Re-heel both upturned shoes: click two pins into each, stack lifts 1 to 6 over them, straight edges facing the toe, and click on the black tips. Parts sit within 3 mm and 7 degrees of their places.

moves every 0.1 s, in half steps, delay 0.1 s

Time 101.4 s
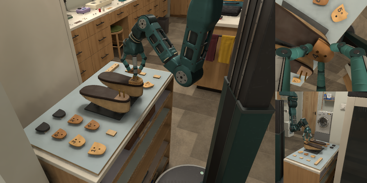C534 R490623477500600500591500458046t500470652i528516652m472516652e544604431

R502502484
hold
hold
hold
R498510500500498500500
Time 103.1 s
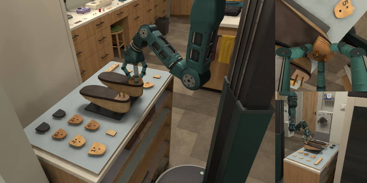C534 R491631473500600500592500461046t500470651i528516652m472516652e549604426

Rt500502499i496498499m504498499
Rt500499500i501500500m499500500
R500502500t500499500
Rt500498500i501501500m499501500
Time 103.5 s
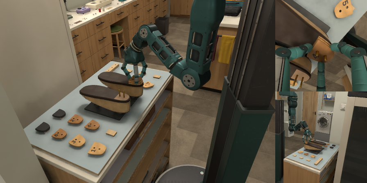C534 R491631473500600500592500461049t500468652i529517652m471517652e549604426

Rt500498500i502501500m498501500
Rt500493500i505503500m495503500
R500496500i506504500m494504500
R500490500t500495500i504502500m496502500
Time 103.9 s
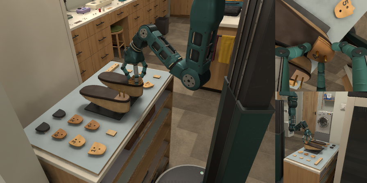C534 R491632473500600500592500461057t500464652i532519652m468519652e549604426

R498476502t500497501
R495464509m500500501
R483464536500502500500
R468472564500504500500
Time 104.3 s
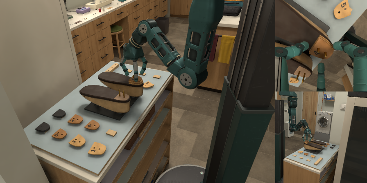C534 R490626475500600500592500461064t500459653i535520652m465520652e547604428

R457484585500504500500
R452494594500504500500
R451502596500506500500
R454508594500506500500
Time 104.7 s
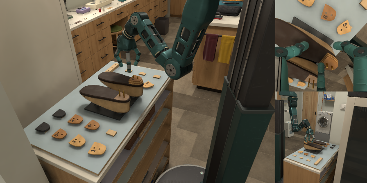C534 R481623493500600500591500458064t500459653i535520652m465520653e535601441

R456520591502506500500
R457532589
R460552579502504500500
R466568568502506502500
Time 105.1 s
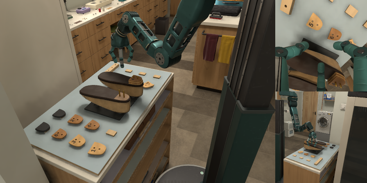C534 R473627510501600499589499455064t500459653i535520652m465520653e526595455

R474582551502506502500
R483584534
R489578517502504500500
R495564507
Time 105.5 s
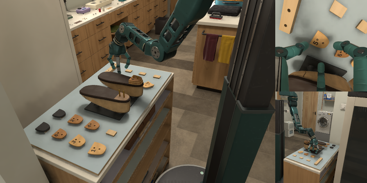C534 R467645522501600499587499452064t500459653i535520652m465520653e523591461

R498548502
R500532500502502502500
R500518500
hold
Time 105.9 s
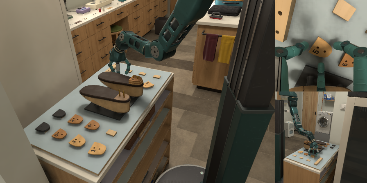C534 R467654523500600500587500450064t500459653i535520652m465520653e522590462

hold
hold
R500514498t500506500i496498501m505497500
R500526498500498500500t500512500i491495501m510494500
R500520498t500512500i490494501m510494500
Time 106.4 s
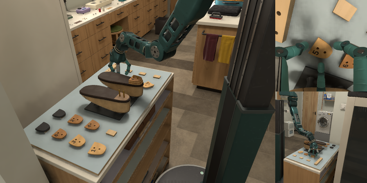C534 R467655523500600500586500450062t500460653i534520652m466520653e522591462

Rt500503499i496498499m504498499
Rt500506498i491495497m509495497
Rt500511495i485492493m515491493
Rt500513496i483490493m517490493
R500498500t500512496
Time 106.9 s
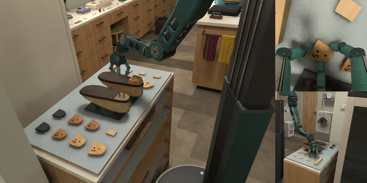C534 R467658522500600500587500451045t500470652i528516652m473515652e522590462

R500482500
R502460498
R503436496500498500500
R506420489
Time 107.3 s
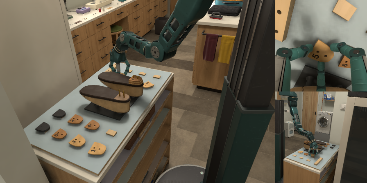C534 R467652522500600500587500451044t500471652i528516652m473515652e522591461

R511408477500496500500
R517408464
R526418447500496498500
R534432432498496498500
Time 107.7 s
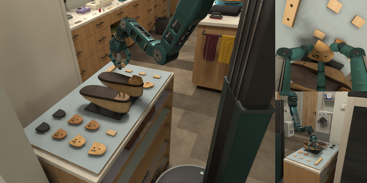C534 R470633517499600501588501453044t500471652i528516652m473515652e524593458

R540450419498496500500
R543466411498496500500
R546482408498496498500
R546492408498496498500
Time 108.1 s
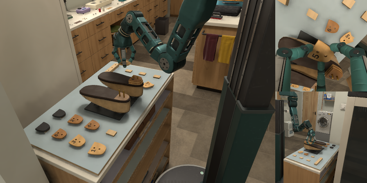C534 R478623499499600501589501455044t500471652i528516652m473515652e530598449

R543498411498496500500
R541500415498496500500
R535502428
R529502444498498498500
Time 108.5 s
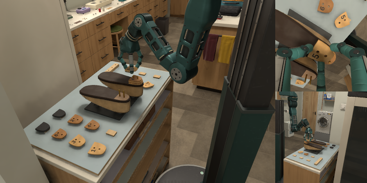C534 R487623481499600500591501458044t500471652i528516652m473515652e540603436

R520500461
R512500473
R506502489
hold
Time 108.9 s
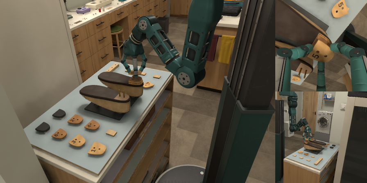C534 R491623473500600500591500458044t500471652i528516652m473515652e545604429

R500500500
hold
R500500500
R498510500
R498520500
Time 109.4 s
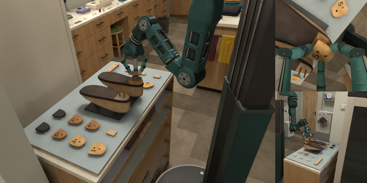C534 R491623473500600500591500458044t500471652i528516652m473515652e546604429

R498522500
R498520500
R500520500
R500524500
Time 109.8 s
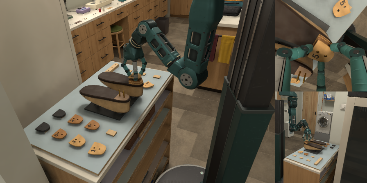C534 R490628473500600500591500458044t500471652i528516652m473515652e547604428

R500516500
hold
R500504500
hold
Rt500508497i487494495m513493495
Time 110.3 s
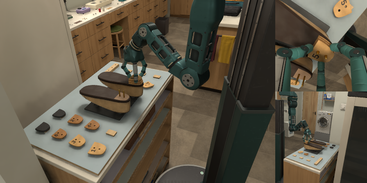C534 R491630473500600500591500458044t500471652i528516652m473515652e549604426

R500502500t500503499i496498499m505498499
Rt500499500i501500500m499500500
Rt500499500m499501500
Rt500498500i501501500m498501500
R500500500t500498500i502501500m498501500
Rt500493500i505503500m495503500
R500496500t500493500i506504500m494503500
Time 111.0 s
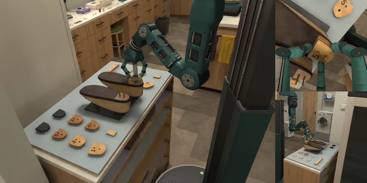C534 R491630473500600500591499458051t500468652i530517652m470517652e549604426

R500490502t500494500i504502500
R499474506500498500500m498501500
R498464516
R495470550500494500500
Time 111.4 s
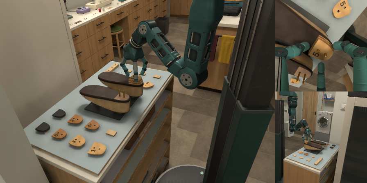C534 R491626474500600500591500459063t500461652i535520652m466520652e547604428

R492486584500490500500
R490504606500488500500
R492520608500488500500
R493544602500488500500
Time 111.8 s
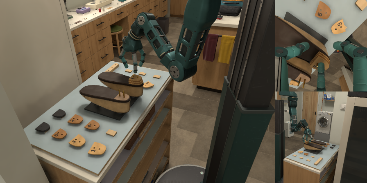C534 R489625492500600500594499465063t500461652i535520652m466520652e539602439

R493564588502486502500
R494580566502486502500
R495588546502488500500
R496586526502490500500
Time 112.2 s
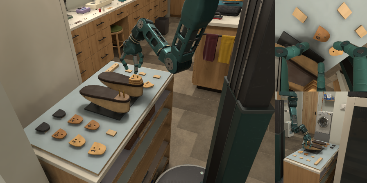C534 R488636508500600499596500474063t500461652i535520652m466520652e536600449

R498572512502492500500
R500554502
R500536500502498500500
R500518498
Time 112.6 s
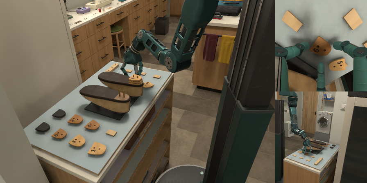C534 R488653512501600499598499479063t500461652i535520652m466520652e536599450

R500506498
hold
hold
R500514502t500505500i495497500m505497500
R500526502t500510500i491495500m510495500
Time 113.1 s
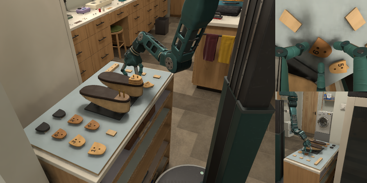C534 R488654511500600500598500480063t500461652i535520652m466520652e536599450

R500520500t500511500i490494500m510494500
R500506500t500501500i497499499m502499499
Rt500504498i493496497m507496497
Rt500509496i487492494m513492494
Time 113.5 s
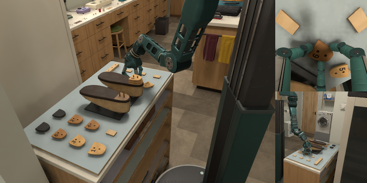C534 R488658512500600500598500479046t500469652i528516653m473516653e536599450

Rt500512496i484491494m516491494
R500498500
R500480500
R500456498500502500500
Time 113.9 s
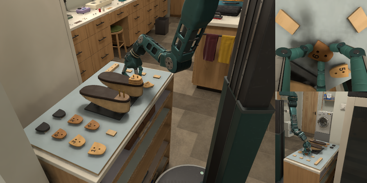C534 R488658512500600500598500479043t500471651i527515651m474515651e536599450

R501428492500506500500
R502410484500510500500
R503402468500512500500
R503406450498512500500
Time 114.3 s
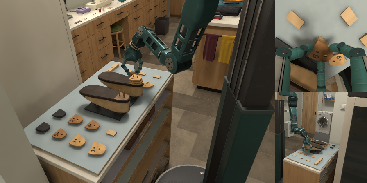C534 R488644510500600500597500476043t500471651i527515651m474515651e537600449

R507420428498512500500
R509436412500512500500
R510458402500512498500
R508474402498512498500
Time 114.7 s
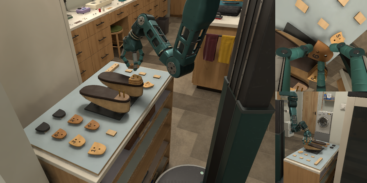C534 R489628499499600500595501468043t500471651i527515651m474515651e538602442

R507488412498510500500
R507496428498508500500
R505500450498506500500
R503500468
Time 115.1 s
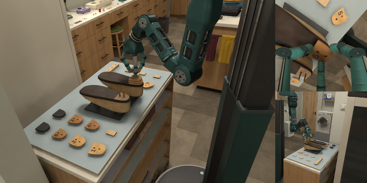C534 R491623478500600501592501460043t500471651i527515651m474515651e544604431

R500500484
hold
hold
hold
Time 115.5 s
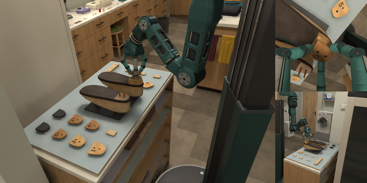C534 R491623473500600500591500459043t500471651i527515651m474515651e546604429

R500512500i484492494m516492494
R500524498
R500526498
R498520498
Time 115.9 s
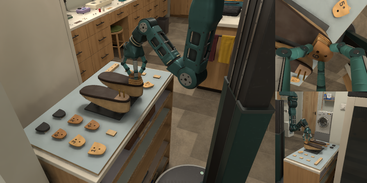C534 R491626473500600500591500459043t500471651i527515651m474515651e547604428

R498516500i484492494m516492494
R500514500i484492494m516492494
R500508500i484492494m516492494
Ri484492494m516493494
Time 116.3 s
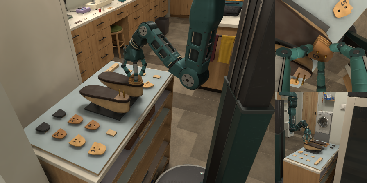C534 R491629473500600500591500459043t500471651i527515651m474515651e548604427

Rt500509497i484492494m516493494
Ri484492494m516493494
Rt500507498i488494496m512494496
Rt500502499i496498499m504498499
Rt500499500i501500500m499500500
Rt500499500
Rt500498500i501501500m499501500
R500502500t500498500i502501500m498501500
